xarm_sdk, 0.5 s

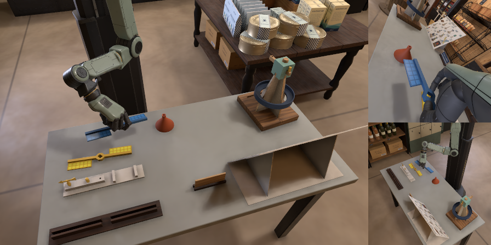R 344 -163 87, 7 -8 -99, 79 62 0, 15, tips 22 33 128, 24 79 131, 8 54 76, -14 52 67. Camera 1079 -274 876, -58 35 -74, 51 86 0
arm.set_servo_cartesian([344.1, -163.4, 87.0, 179.9, 6.2, 128.2])
arm.set_gripper_position(107)
arm.move_thumb(22.4, 32.9, 128.3)
arm.move_index(23.9, 79.2, 130.6)
arm.move_middle(8.1, 53.9, 75.7)
arm.move_ring(-13.5, 52.1, 67.4)

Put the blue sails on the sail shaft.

arm.set_servo_cartesian([399.2, -64.8, 131.8, 181.3, 9.5, 144.2])
arm.set_gripper_position(3)
arm.move_thumb(23.4, 46.7, 122.7)
arm.move_index(26.2, 64.0, 123.9)
arm.move_middle(8.1, 53.9, 75.6)
arm.move_ring(-13.5, 52.2, 67.5)
